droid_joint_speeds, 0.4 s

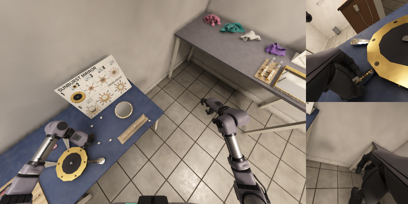R joints -6 33 121 33 -65 3, 471 -351 134, 13 3 -99, 96 26 13, 19, tips 15 23 108, 23 70 110, 5 43 74, -11 40 66, -27 38 59. L joints -14 53 97 85 -96 -116, 256 465 11, 1 1 -100, 51 86 1, 23, tips 14 -27 125, 22 -64 125, 5 -65 125, -12 -42 56, -28 -40 51. Torso joints 634. Base. Head 0 66. Camera 220 0 786, 41 0 -91, 0 -100 0

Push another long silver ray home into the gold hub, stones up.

[0.00, 0.00, 0.00, 0.00, 0.00, 0.00, 0.81, 0.000, 0.000, 0.000, 0.000, 0.000, 0.000, 0.000, 0.000, 0.000, 0.000, 0.000, 0.000, 0.000, 0.000, 0.000, 0.01, 0.00, 0.00, 0.00, 0.00, 0.00, 0.76, -0.005, 0.025, 0.004, 0.000, -0.012, 0.002, 0.000, -0.011, 0.002, 0.000, 0.000, 0.000, 0.000, 0.000, 0.000, 0.000, 0.000, 0.000, 0.000, 0.00, 0.00]
